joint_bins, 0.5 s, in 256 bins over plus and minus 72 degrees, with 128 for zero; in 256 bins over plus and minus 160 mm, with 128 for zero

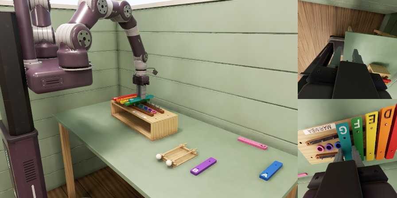R joints -17 43 37 71 0 29 -158, 474 -61 931, 0 0 -100, 8 100 0, 29. L joints 72 15 32 122 -1 11 14, 141 446 1015, 0 0 -100, 100 -6 0, 37. Torso joints 842. Base. Camera -286 -1030 1298, 62 73 -30, 76 -65 0

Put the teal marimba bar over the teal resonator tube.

128 130 128 127 129 127 126 51 128 128 128 128 128 128 128 101 128 128 128 128
